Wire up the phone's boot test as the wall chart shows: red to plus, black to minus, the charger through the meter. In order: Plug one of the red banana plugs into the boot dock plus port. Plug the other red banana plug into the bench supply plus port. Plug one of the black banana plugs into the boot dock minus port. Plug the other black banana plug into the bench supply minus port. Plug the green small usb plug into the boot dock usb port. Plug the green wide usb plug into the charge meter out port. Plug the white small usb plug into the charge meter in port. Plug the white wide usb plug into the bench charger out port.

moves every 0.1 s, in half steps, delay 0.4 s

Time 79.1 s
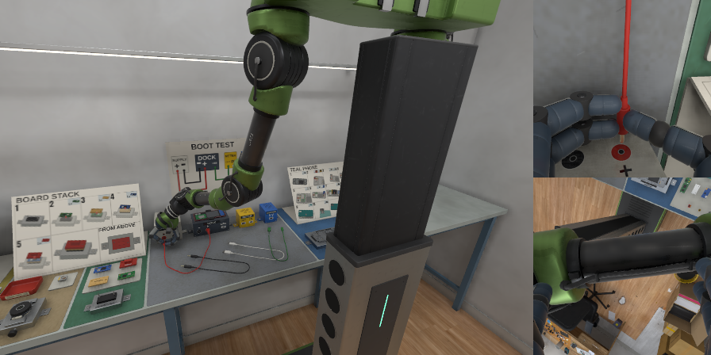C520 R637490487474591468562541567126t500425646i512574647m488574647e662533514 L393662474479598496407479469001t500509627i512491631m488491631e482577431

L495498510
L494498513
hold
hold
hold
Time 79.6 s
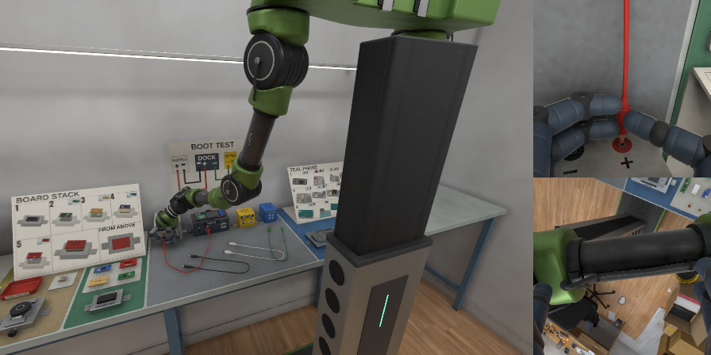C520 R637490487474591468562541567126t500425646i512574647m488574647e662533514 L393662476479598496407479469001t500510627i512491631m488491631e481576432

hold
Lt500488493i500514489
hold
L498500505
L494500508
L494498513t500489494m500513491
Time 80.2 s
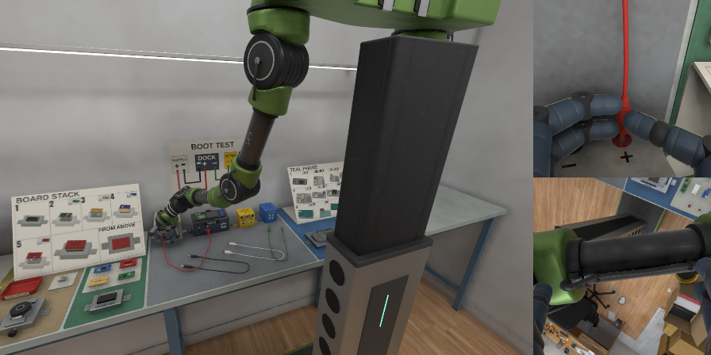C520 R637490487474591468562541567126t500425646i512574647m488574647e661533514 L392662477479598497407479469001t500510627i512491631m488491631e480576433

L493498515
L493496517
L492496520
L490496520
L489496523
L488496526
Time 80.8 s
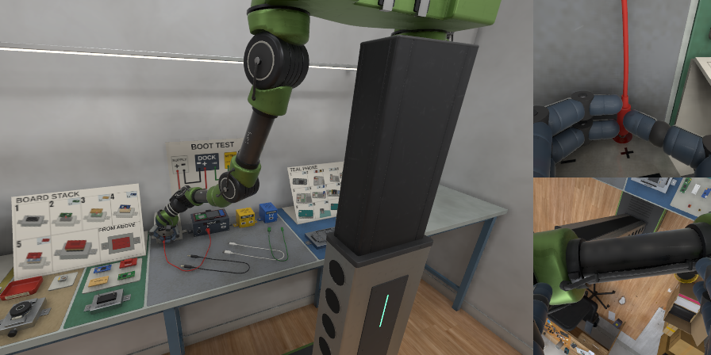C520 R637490487474591468562541567126t500425646i512574647m488574647e661533514 L392662478479598496407479469001t500510627i512491631m488491631e478575434

hold
Lt500487491i500512492m500512493
hold
hold
hold
